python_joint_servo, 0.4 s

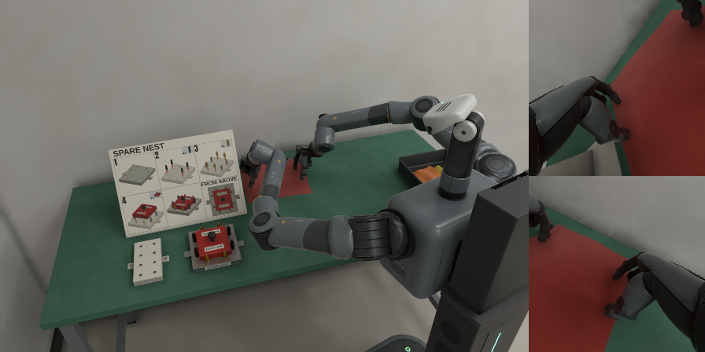R joints 102 31 -106 64 -95 48 -95, 695 35 841, 5 25 -97, 96 -29 -3, 33, tips 16 12 124, 27 80 125, 6 44 75, -13 40 67. L joints 57 45 -49 79 41 -62 22, 757 227 843, 12 24 -96, -96 29 -5, 33, tips 17 -12 124, 27 -80 125, 6 -44 75, -13 -40 66. Torso joints 521. Base. Camera -461 745 1778, 74 -35 -58, -47 -88 -6
right.servo_j([1.787, 0.545, -1.842, 1.110, -1.664, 0.832, -1.664])
right.gripper.move(0.033)
right.move_thumb(0.016, 0.012, 0.124)
right.move_index(0.027, 0.080, 0.125)
right.move_middle(0.006, 0.044, 0.075)
right.move_ring(-0.013, 0.040, 0.067)
left.servo_j([0.988, 0.789, -0.849, 1.378, 0.713, -1.090, 0.392])
left.gripper.move(0.033)
left.move_thumb(0.017, -0.012, 0.124)
left.move_index(0.027, -0.080, 0.125)
left.move_middle(0.006, -0.044, 0.075)
left.move_ring(-0.013, -0.040, 0.066)
torso.move(0.521)
base.move(0.000, 0.000, 0.000)

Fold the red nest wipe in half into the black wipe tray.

right.servo_j([1.777, 0.535, -1.846, 1.103, -1.672, 0.823, -1.656])
right.move_index(0.026, 0.080, 0.125)
left.servo_j([0.977, 0.783, -0.854, 1.369, 0.704, -1.077, 0.394])
left.move_index(0.026, -0.080, 0.125)
left.move_middle(0.006, -0.044, 0.074)
